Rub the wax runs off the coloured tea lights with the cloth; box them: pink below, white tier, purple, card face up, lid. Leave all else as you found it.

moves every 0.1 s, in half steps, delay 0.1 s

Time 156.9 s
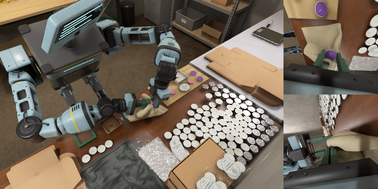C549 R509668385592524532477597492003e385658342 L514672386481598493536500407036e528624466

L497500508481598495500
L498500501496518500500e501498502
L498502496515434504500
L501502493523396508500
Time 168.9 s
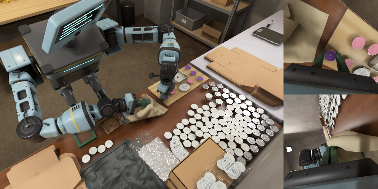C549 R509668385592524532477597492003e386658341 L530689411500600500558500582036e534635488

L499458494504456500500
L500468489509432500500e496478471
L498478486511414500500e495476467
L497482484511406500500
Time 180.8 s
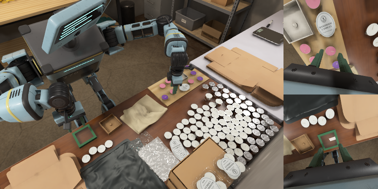C549 R424667348500600500415500447050e347618335 L543685421500600500508500400046e533627497

R410498458500490500500
R429498467501494502500
R450498476501494502500
R475500487
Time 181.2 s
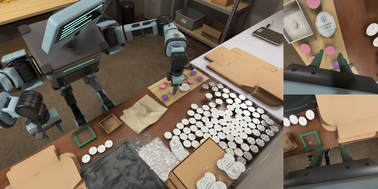C549 R404667339501600500419501441050e327623337 L543685421500600500508500400046e533627497

hold
R500500500
hold
L500502500
L500512500
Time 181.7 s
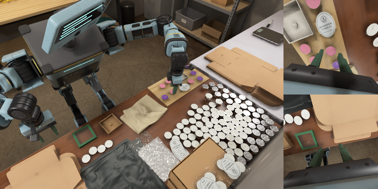C549 R401667338500600500421500439050e324624337 L543685421500600500508500400046e533627497

L501524502
L501524502
L500518500
L500510500
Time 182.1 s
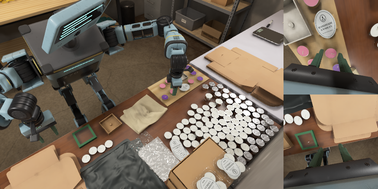C549 R401667338500600500420500439050e324624337 L543689421500600500508500400046e533629497

hold
hold
L500500500500500500495
hold
L500500500500500500495
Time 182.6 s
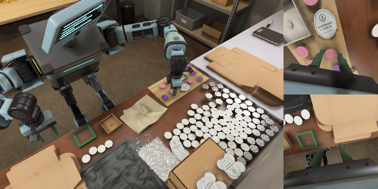C549 R401667338500600500420500439050e324624337 L543690421500600500508500400041e533629497

hold
L500500500500500500495
hold
L500500500500500500495
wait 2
L500482500
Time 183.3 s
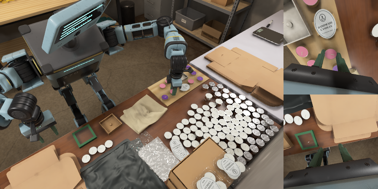C549 R401667338500600500420500439050e324624337 L543690421500600500508500400036e533629497

L499460498
L486446488
L466444478
L435460456e496470460
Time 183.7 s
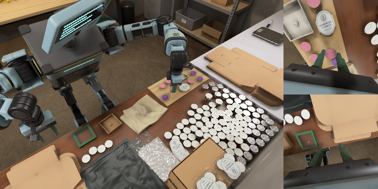C549 R401667338500600500420500439050e324624337 L541681419500600500508500400036e533627496

L410482439e495472443
L398494431e492476427
L395498430e488478422
Re499494503 L395500430e484480418
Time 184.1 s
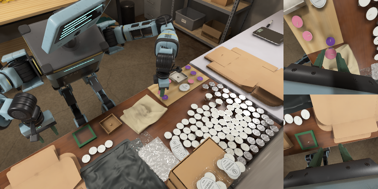C549 R401667338500600500420500439050e324624337 L522677406500600500508500400036e531621484

L395500430e476482410
L395500428
L394500431
L394500431
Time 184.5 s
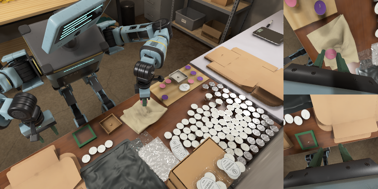C549 R401667338500600500420500439050e324623338 L498677391500600500508500400036e526617465

L395500430e448486409
L404504435
L412506442
L430516454
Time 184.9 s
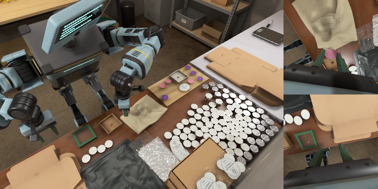C549 R401667338500600500420500439050e324623338 L476677376500600500508500400036e515615444

L448524466
L468530477
L481530486e486508482
L493520494
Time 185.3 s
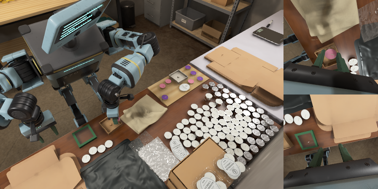C549 R401667338500600500420500439050e324623338 L466683369500600500508500400036e507618433

hold
hold
hold
L498508501
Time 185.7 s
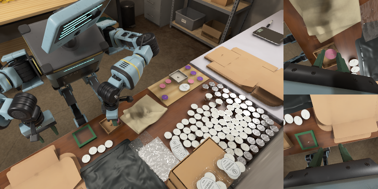C549 R401667338500600500420500439050e324623338 L466684368500600500508500400036e506619432

L497516499
L499518498
L502514499
L500508500
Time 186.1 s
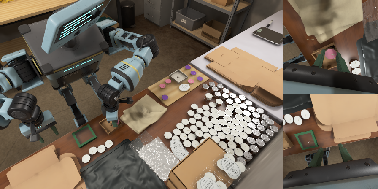C549 R401667338500600500420500439050e324623338 L465687368500600500508500400036e506620432

L500502500500500500510
L500500500500500500507
hold
hold
